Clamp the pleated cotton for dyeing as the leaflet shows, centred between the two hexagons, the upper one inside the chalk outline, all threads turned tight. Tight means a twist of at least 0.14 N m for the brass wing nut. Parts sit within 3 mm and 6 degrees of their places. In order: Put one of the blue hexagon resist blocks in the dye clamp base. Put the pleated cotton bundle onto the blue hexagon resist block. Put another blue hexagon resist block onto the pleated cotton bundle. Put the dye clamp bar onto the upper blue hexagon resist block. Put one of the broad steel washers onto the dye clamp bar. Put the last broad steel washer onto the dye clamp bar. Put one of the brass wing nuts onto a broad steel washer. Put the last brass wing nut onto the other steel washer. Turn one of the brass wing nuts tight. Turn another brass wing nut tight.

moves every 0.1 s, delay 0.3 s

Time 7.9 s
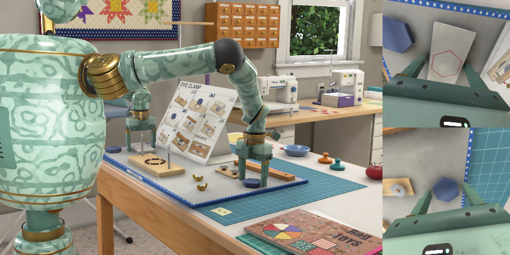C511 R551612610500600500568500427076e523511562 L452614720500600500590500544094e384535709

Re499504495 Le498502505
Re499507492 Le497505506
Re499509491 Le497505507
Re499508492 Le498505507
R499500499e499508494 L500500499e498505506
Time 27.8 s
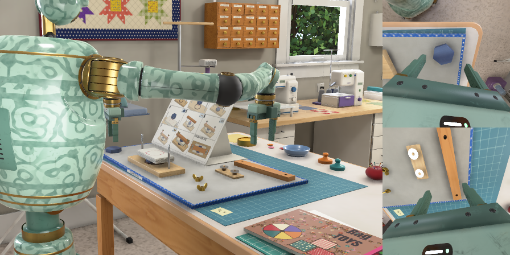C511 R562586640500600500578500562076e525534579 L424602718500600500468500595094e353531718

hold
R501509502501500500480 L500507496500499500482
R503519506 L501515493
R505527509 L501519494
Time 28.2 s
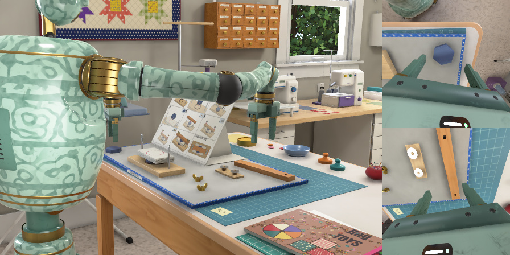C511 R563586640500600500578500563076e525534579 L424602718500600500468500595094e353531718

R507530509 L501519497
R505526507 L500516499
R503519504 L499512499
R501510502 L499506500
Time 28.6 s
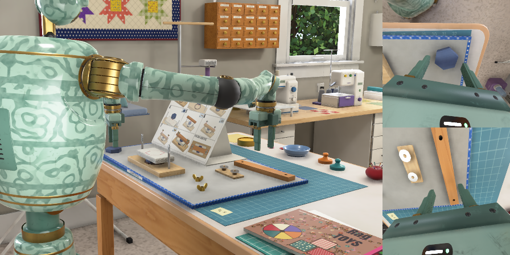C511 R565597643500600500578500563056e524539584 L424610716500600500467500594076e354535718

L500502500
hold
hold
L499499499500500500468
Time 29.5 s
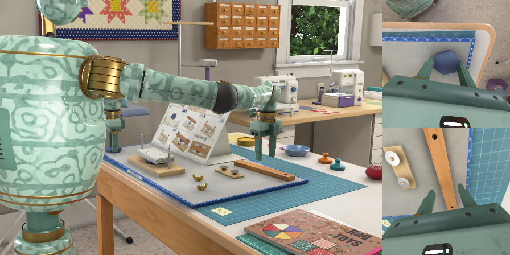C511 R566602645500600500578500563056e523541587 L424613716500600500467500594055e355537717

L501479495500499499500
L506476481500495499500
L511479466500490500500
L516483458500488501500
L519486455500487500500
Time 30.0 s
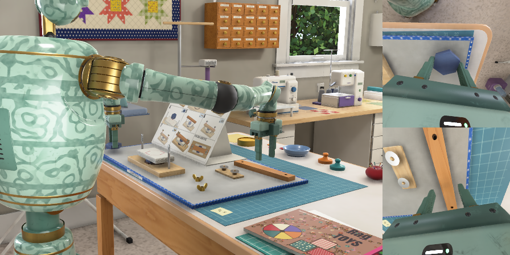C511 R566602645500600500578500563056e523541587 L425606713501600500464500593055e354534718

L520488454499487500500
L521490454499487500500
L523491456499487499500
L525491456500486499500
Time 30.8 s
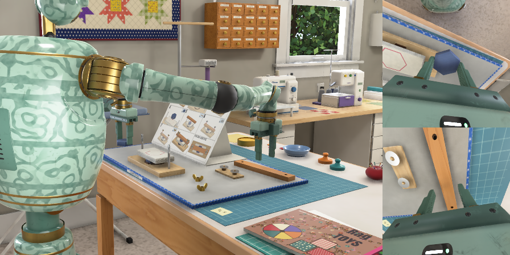C511 R566602645500600500578500563056e523541587 L443596675500600501430500572055e381534711

L540497475500487499500
L540500484500488499500
L532505494500491499500
L521508501500494499500
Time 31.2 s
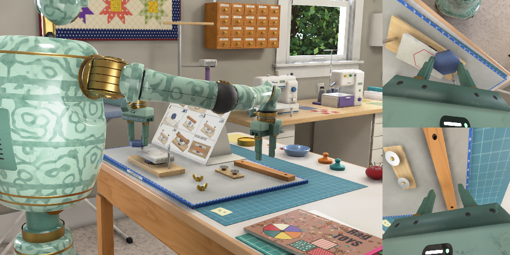C511 R566602645500600500578500563056e523541587 L459594661500600500417500556055e398535699

L510505504500497499500
L503502503
L500500501
hold
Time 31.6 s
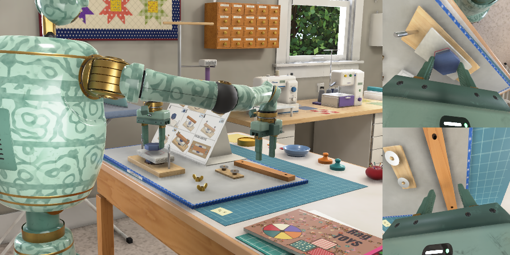C511 R566602645500600500578500563056e523541587 L469596659500600500412500548055e405537693

R500501499
R501507498 L500503501
R502514497 L501506501
R502519497 L500507500
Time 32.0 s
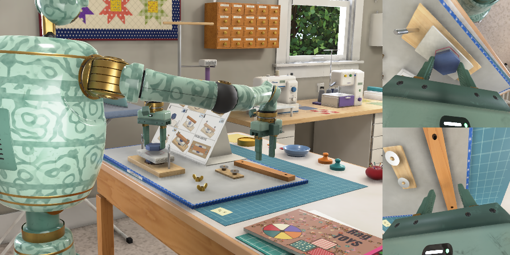C511 R566602645500600500578500563056e523541587 L470596660500600500412500548055e405537693

R501519498 L500506500
R500516499 L499504500
R499512500
R499507500
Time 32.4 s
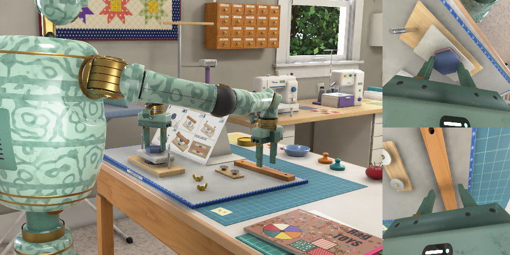C511 R567610644500600500578500563056e522545588 L470599660500600500412500548055e405539692

hold
hold
hold
R500499500500501500468 L500500500501500500521
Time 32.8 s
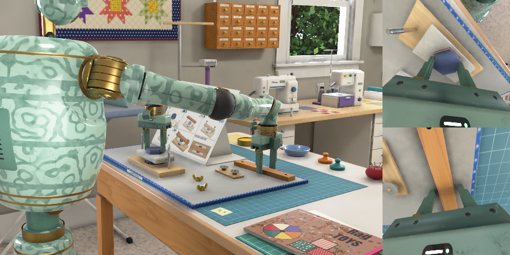C511 R567613644500600500578500563056e521546589 L470600660500600500412500548055e405539692

hold
R499499500500500500500 L500499499500500500500
hold
R498493498 L499493500500499500500
R496483495 L498481502500498500500
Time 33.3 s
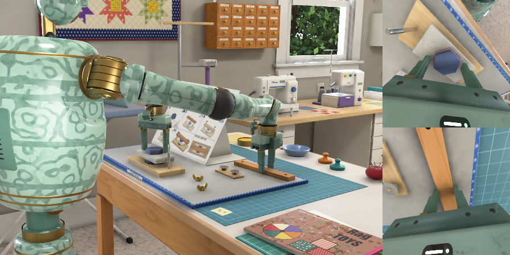C511 R567613644500600500578500562035e521546589 L470600660500600500412500548076e405539692

R488476489 L495474507500494500500
R474474481500501500500 L489476514500487500500
R462475478500502501500e507483455 L484482520500482500500
R455477480e504483461 L482487524500481500500
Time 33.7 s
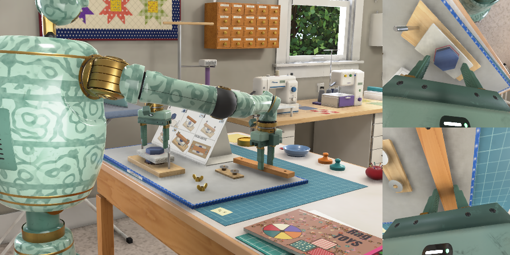C511 R564607642501600500578499562035e523544582 L469593661500600500410500544076e404535694

R451478486500502502500 L482491527500481500500
R450479493 L482493527500480500500
R449480500499502501500 L481494527500480500500
R448482506499502501500 L480495527500481500500
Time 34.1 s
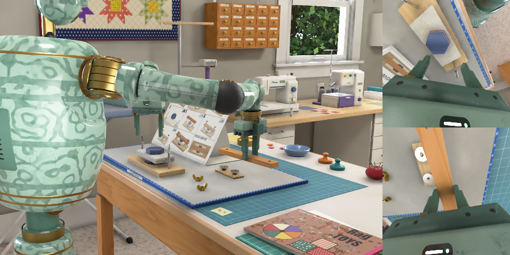C511 R546597634501600501580498560035e525537565 L462587672500600500401500517076e396532702

R448484511499502501500 L481496527500481500500e477505513
R449485515 L481496527500481500500
R450487518500502501500 L481496527500481500500
R450489520 L481497527500481501500
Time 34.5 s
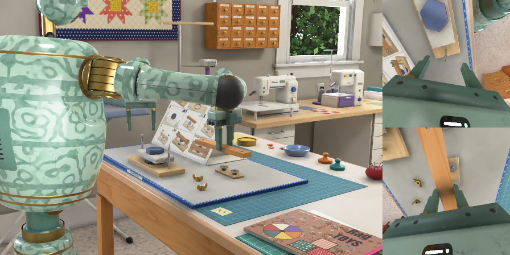C511 R525590636501600500582499558035e525534564 L454585683501600500401501487076e386533708

R450491522500502501500 L481497527500481501500
R451493524 L481496527500481500500
R453495525500501501500 L481496527500481500500
R455497525500502500500 L481497527500481500500
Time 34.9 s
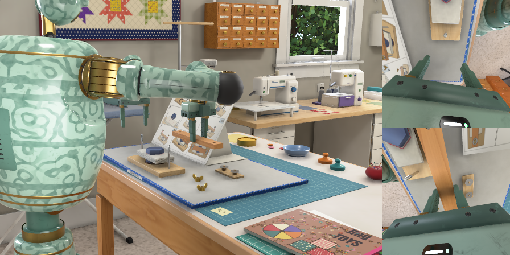C511 R503585645500600500583500555035e525533577 L446583695500600500409500459076e376534713

R461499522 L481497527500481500500
R471502517501501501500 L481497526500481500500
R483503511 L481497526500481500500
R493502504 L481497526500481500500
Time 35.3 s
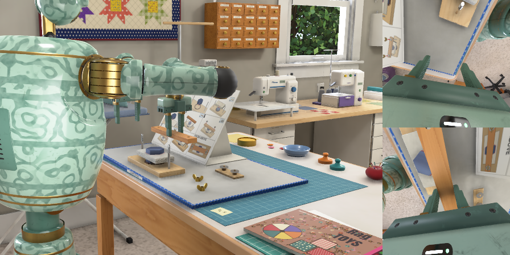C511 R485584656501600500585499553035e522531595 L438582708500600500424500435076e366534716

R498500500500500500500 L481497527500481500500
L481497527500481500500
L482497525500482500500
L484497522501484500500
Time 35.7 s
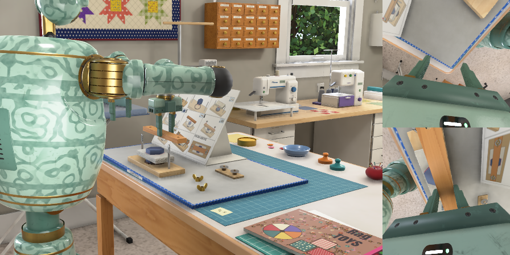C511 R480585659500600500585500553035e520532599 L430581719500600500446500416076e358534717

L489498516501488500500
L494499507
hold
hold
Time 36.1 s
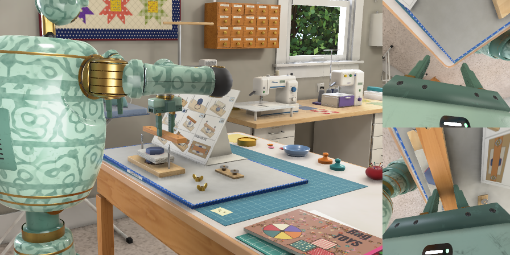C511 R480585659500600500585500553035e520532599 L424580729501600500467501405076e352534718

hold
R491500498
R482500496500501500500
R482501496
R487501497
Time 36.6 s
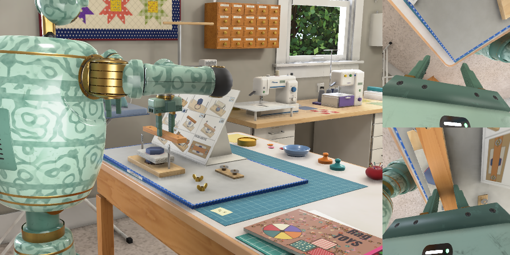C511 R480585659500600500585500553035e520532600 L424580730500600500468501405076e352534718

R493502498
R496503499
R498504499
R499505500
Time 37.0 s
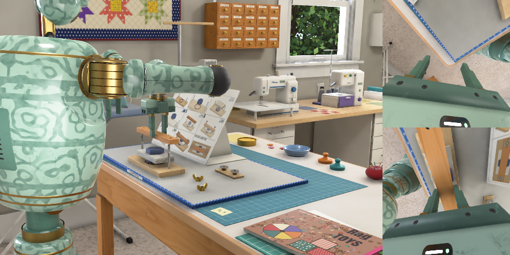C511 R473586658500600500585500552035e519531602 L424580729500600500468501405076e352534718

R500507500
R500509499
R500506499
hold
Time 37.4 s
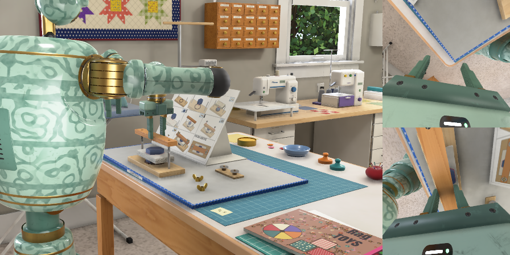C511 R473588658500600500585500552035e519533603 L424580729500600500468501405076e352534718

hold
R499504500
R499509500
R500511499
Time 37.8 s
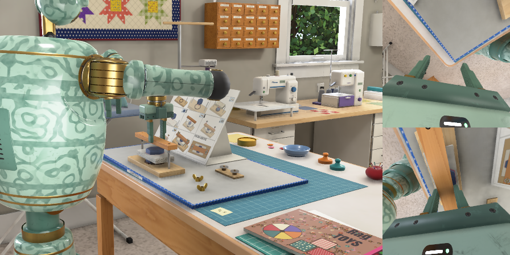C511 R473590658500600500585500552035e519534602 L424580729500600500468501405076e352534718

R500509499
R500505500
hold
hold
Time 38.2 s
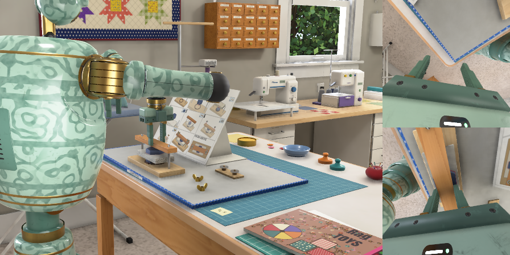C511 R473594658500600500585500552035e519537602 L424580730500600500468501405076e352534718

R499499499
R499499499500500500521
hold
hold
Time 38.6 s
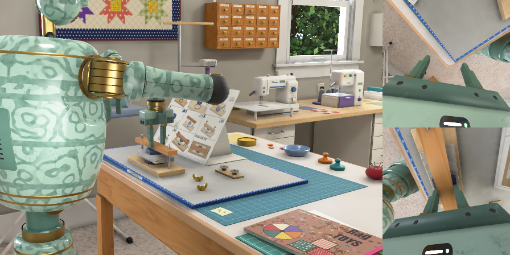C511 R473595658500600500585500552035e518538602 L424580729500600500468501405076e352534718

hold
R500498499
R501487499
R505476499500499500500
R520476496500497500500
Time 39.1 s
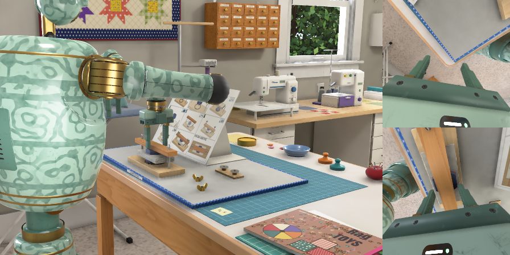C511 R472595658500600500585500552056e518537602 L424580729500600500468501405076e352534718

R537482493500495500500e510496474
R548492491500494500500e511503467
R553502490500493500500
R554507490500493499500
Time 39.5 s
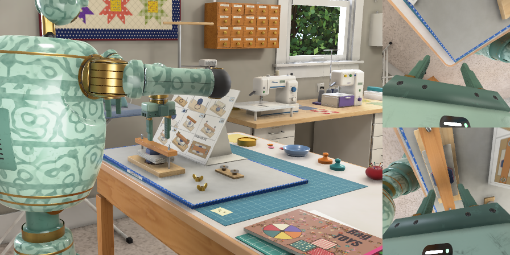C511 R478587657500600500584500555056e521533596 L423580730501600500468501405076e352534718

R553509491500493499500
R552510491500493499500
R552512490500494499500
R551514491500494500500
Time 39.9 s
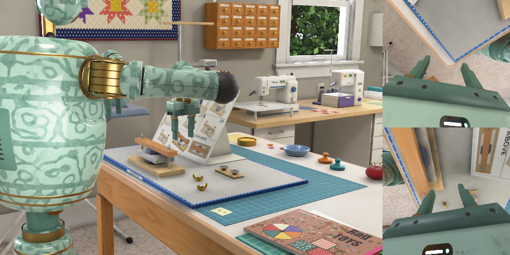C511 R501587652500600500578500563056e524535582 L424580729500600500468501405076e352534718

R546516492500494499500
R532518494500495499500
R518518497501497499500
R507511499
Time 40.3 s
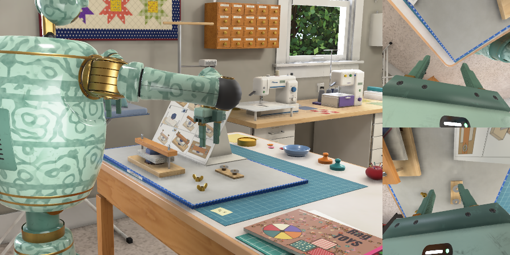C511 R524593648499600500571501570056e525539576 L424580729501600501468501405076e352534718

hold
R499500500
hold
hold
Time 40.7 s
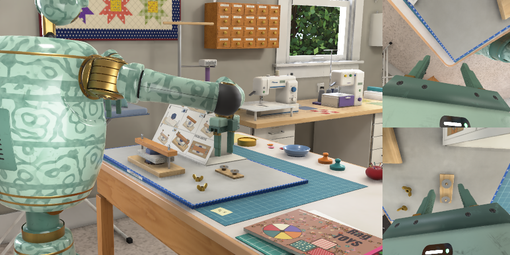C511 R531599647500600500568500573056e524541574 L424580729500600500468501405076e352534718

R500499500500499500500
R500503500500499500490
R501511499
R501518499
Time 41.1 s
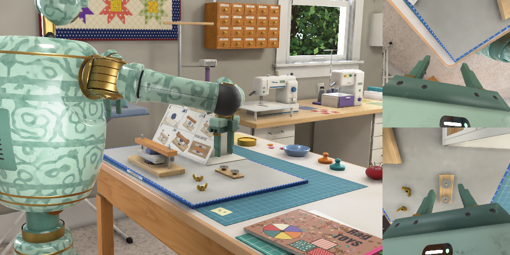C511 R531599647500600500568500573056e524541574 L424580729500600500468501405076e352534718

R500521499
R500518499
R500514499
R500509500
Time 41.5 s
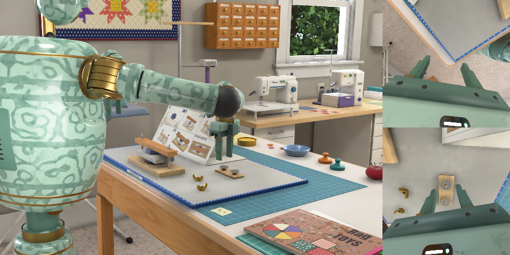C511 R531605646500600500567500574046e524544575 L424580729500600500468501405076e352534718

R499504500
hold
hold
hold
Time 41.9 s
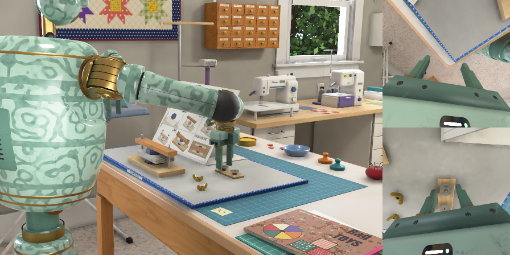C511 R531611646500600500568500574046e523546575 L424580729500600500468501405076e352534718

R500500499500500500472
hold
hold
hold
R499493500
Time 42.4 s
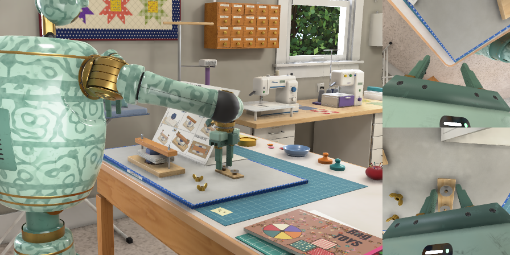C511 R531611646500600500568500574029e523546575 L424580729500600500468501405076e352534718

R497482501
R486474506500498500500
R470474513499495500500
R459478518499492500500
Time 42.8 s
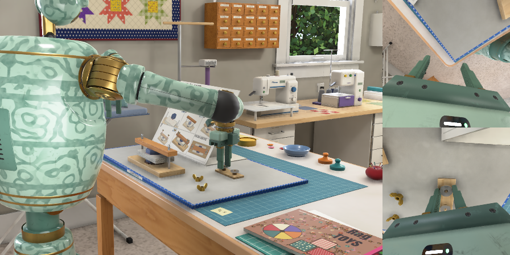C511 R531609646500600500568500574029e523545575 L424580729500600500468501405076e352534718

R453481521500491500500
R451483522500491501500
R451485522500491501500
R451486521500491500500
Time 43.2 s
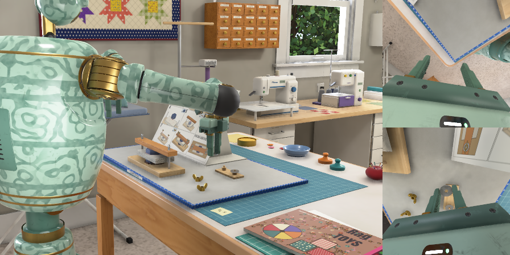C511 R518598653501600500561500579029e523542582 L424580729500600500468501405076e352534718

R451486522500491500500
R450487522500490500500
R450487522500490501500
R451488522500491501500
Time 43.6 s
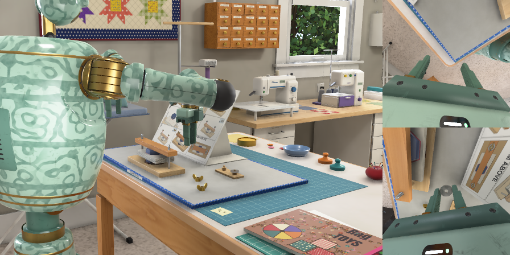C511 R496592663501600500550500587029e520539597 L424580729500600500468501405076e352534718

R451488522500491500500
R451489522500491500500
R451491521501491501500
R459496518501493501500
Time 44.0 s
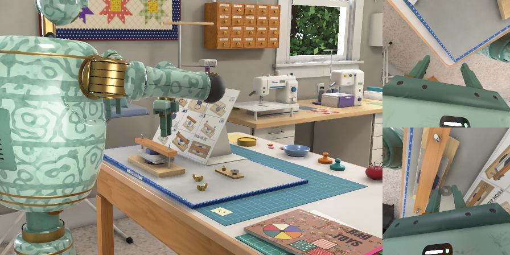C511 R475587673500600500537500593029e512535615 L424580729500600501468501405076e352534718

R472503512501495500500e481508518
R485506506501496500500e489510509
R495504502
R499501500
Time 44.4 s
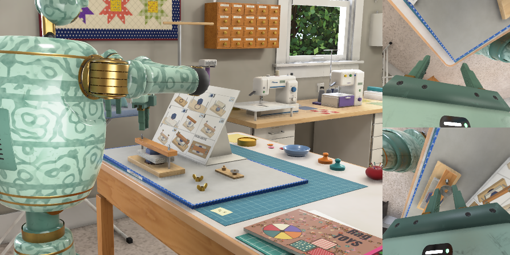C511 R456584682500600500526500597029e501535627 L423580730500600500468501405076e352534718

hold
hold
R506502498
R511504497
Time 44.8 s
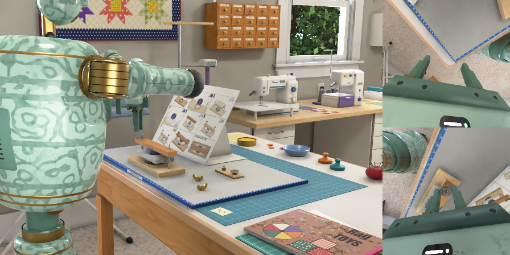C511 R454586683500600500523500597029e500536628 L424580729500600500468501405076e352534718

R510504497
R506503498
R502503499
R500504499
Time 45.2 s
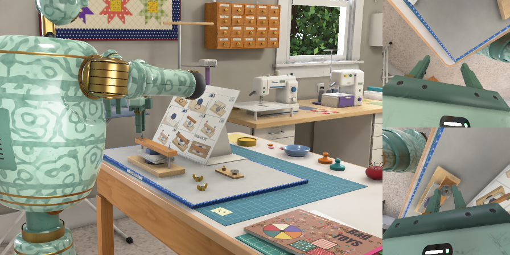C511 R457587682500600500523500597029e502537626 L424580729500600500468501405076e352534718

R500506499
R500508500
R500509500
R499509500
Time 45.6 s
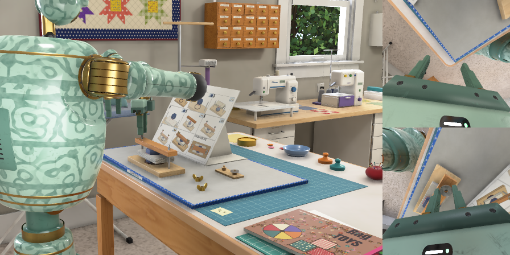C511 R458589682500600500523500597029e503539626 L424580729500600500468501405076e352534718

R499506499
hold
hold
hold
